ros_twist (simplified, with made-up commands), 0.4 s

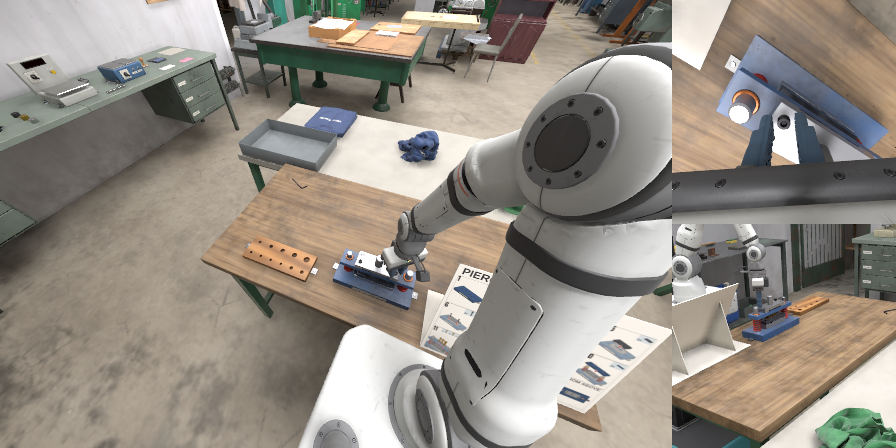R 350 147 140, -1 0 -100, -67 74 0, 21. Base. Camera -8 182 766, 56 26 -79, 42 -91 0

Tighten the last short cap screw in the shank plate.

twist: {linear: {x: 0.000, y: 0.000, z: 0.000}, angular: {x: 0.02, y: 0.00, z: 2.01}}
gripper: {position: 0.021}
cmd_vel: {linear: {x: 0.000, y: 0.000}, angular: {z: 0.000}}
